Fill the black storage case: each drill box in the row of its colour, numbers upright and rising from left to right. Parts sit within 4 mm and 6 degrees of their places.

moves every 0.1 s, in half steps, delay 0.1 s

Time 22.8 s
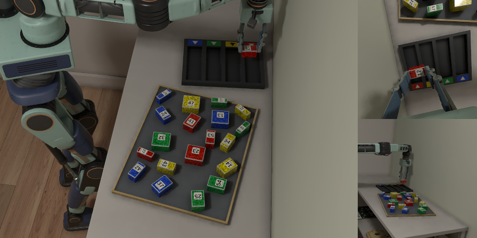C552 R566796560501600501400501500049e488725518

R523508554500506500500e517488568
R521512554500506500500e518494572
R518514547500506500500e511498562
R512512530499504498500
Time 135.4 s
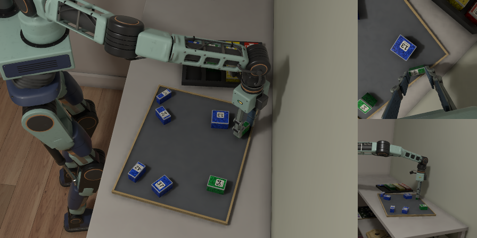C552 R557811486500600500569500573049e471723489

R497450510500504500500
R491444524501510502500
R481450555501522502500
R474466583500532500500
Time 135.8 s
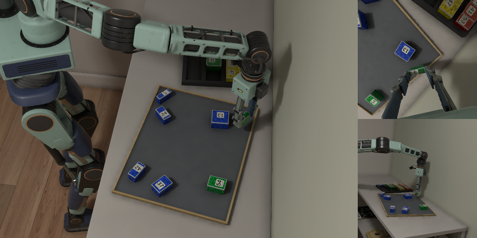C552 R556800490500600500572500569049e469717489

R470482597500538500500
R469492600501540502500
R468498598503540501500
R469500600503540501500e499460522
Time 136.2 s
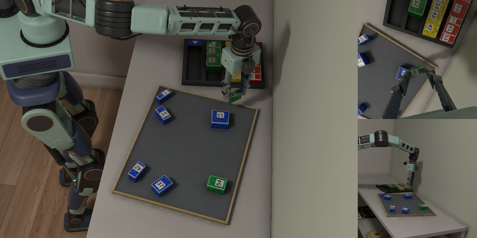C552 R549796511500600500589500546049e466707489

R469500600503540501500
R469502600501540502500
R468504598500538500500
R471506593500536500500
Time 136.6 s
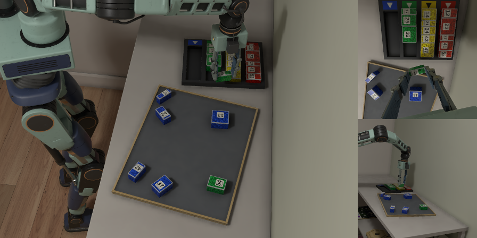C552 R542797532500600500598500518049e467699495

R475512581502532499500
R481518562503526501500
R486518539503516501500
R493516522500508500500
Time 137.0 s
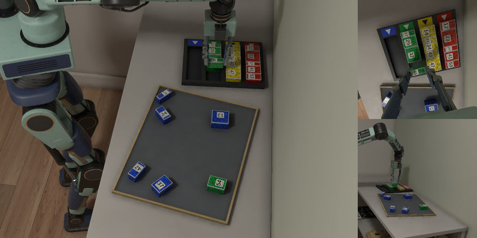C552 R537800548500600500600500497049e470695501

R498512507
R501508502
hold
hold
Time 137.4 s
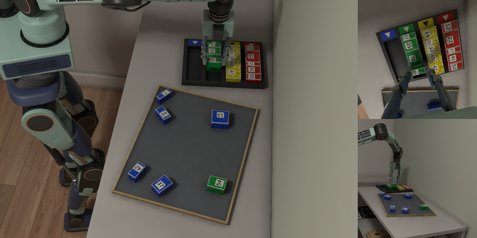C552 R536802549500600500600500494049e471696503

hold
R499508498
R499516498502500499500
R500524500
R502526499
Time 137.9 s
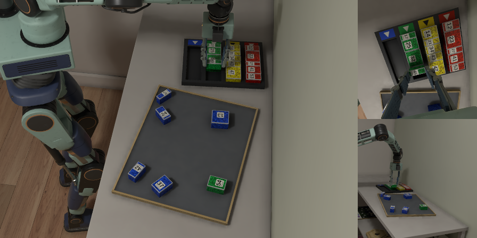C552 R536804549500600501600500495049e471697502

R501526502
R499526504
R501522502
R500518500
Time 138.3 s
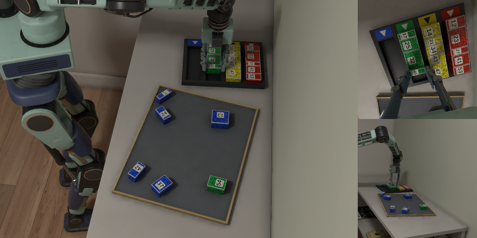C552 R536810550500600501600500495049e473700502

hold
hold
R500502500500500500510
R500502500501500502504
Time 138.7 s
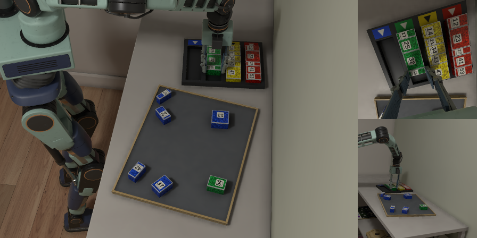C552 R537811550500600501600500495049e473701502

R500502500
hold
R500498500
R500484500
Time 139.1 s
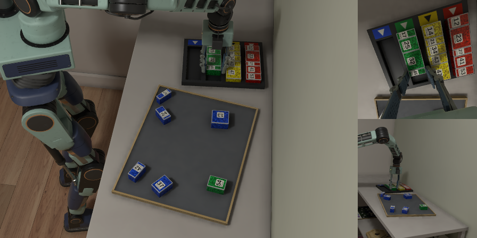C552 R536812550500600501600500495053e474702502

R500468494
R500452468500502500500
R498446439500504500500
R498456414500506500500e457472466
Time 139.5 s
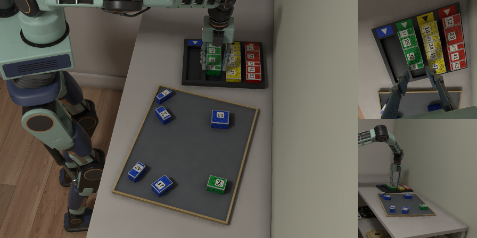C552 R537804545500600501600500494053e471699501

R495476398500506500509
R497490393500506500500
R498498389500506500500
R496500389498508501500
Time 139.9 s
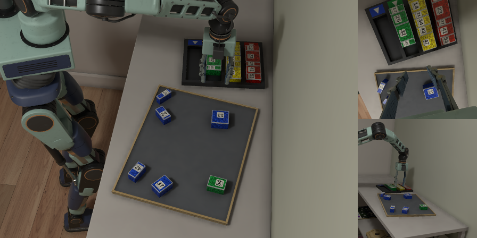C552 R536799523500600501599500489062e462695492

R494500390498508501500
R496500391500506500500
R496502391500506500500
R496502389498508501500
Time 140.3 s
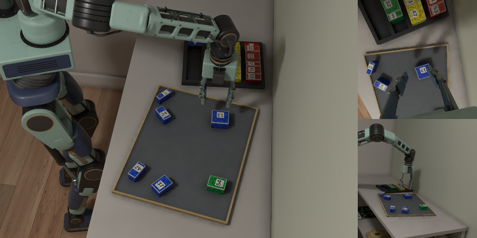C552 R535799499500600502599500484062e455698483

R495500387498508501500
R498500389497506499500
R496502391499506498500e490520482
R496500389498508501500
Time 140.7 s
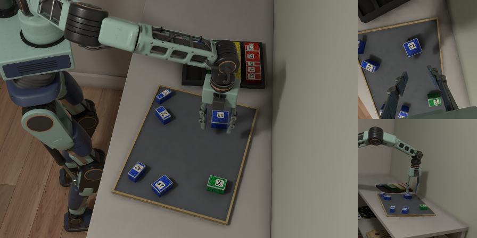C552 R535799475500600501598500479062e451703478

R496500391498508501500
R499504392497506499500
R497506393497506499500
R498510410500506500500
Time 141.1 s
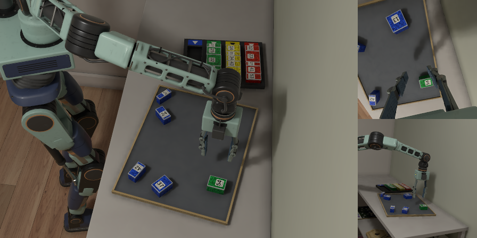C552 R534800451500600501597500474062e451710475

R498514427
R501518453497502499500
R500516477496502499500
R501512489
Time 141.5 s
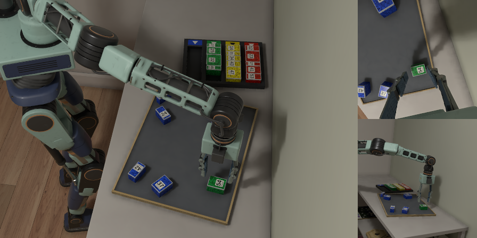C552 R534803438501600501596500471062e455719475

hold
R503504501500500500500
R501502502
hold
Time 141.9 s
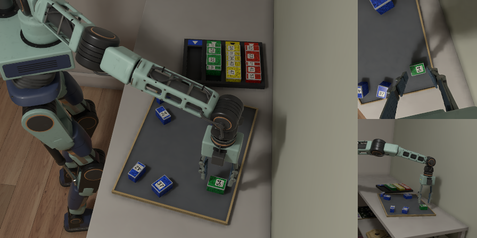C552 R534804437500600501596500471062e456721475

hold
R501512502
R503524501
R503528501
R500524500500500500492
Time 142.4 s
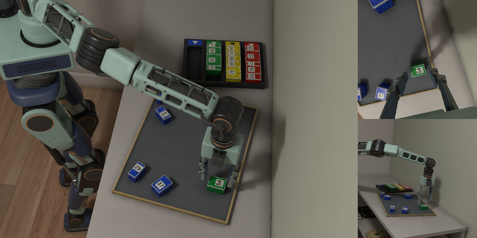C552 R534807437500600501596500471062e456722475

R498516501
R500510500
R500504500
R500502500
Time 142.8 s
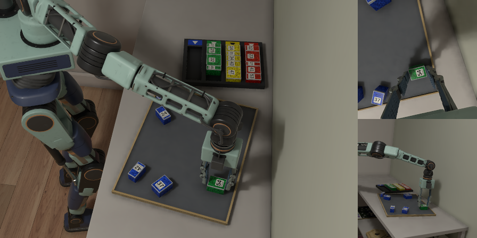C552 R534811437500600501596500471054e456724475

hold
R500500500500500500489
hold
hold
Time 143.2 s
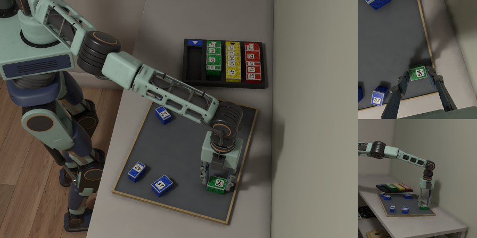C552 R534811437500600501596500471050e456724475

hold
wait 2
R502484499
R500466500
R500452506500506500500
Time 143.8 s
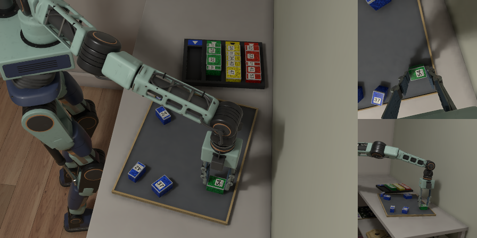C552 R534810437500600501596500471049e456724475

R500450519500514500500
R502456544500534500500
R501466570500554500500
R501480582502564499500e482438508
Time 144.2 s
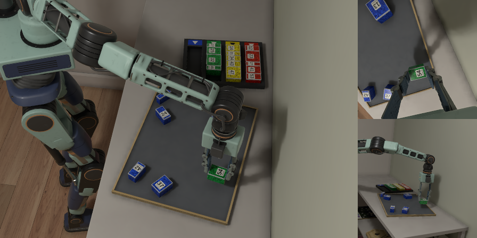C552 R534800442501600500591500458049e454716475

R502488586502568499500
R503496588502570499500
R503500588502570499500
R502500590502572499500
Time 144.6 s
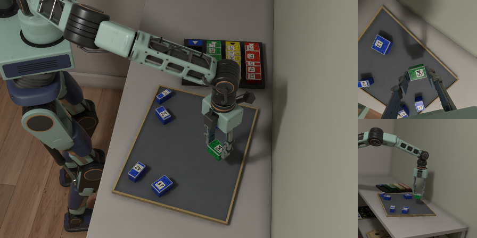C552 R535797460501600500560499420049e451703478

R502500590503572501500e507472521
R503498590503572501500e510476522
R505498587502570499500e513474525
R503500588500570500500e512480523
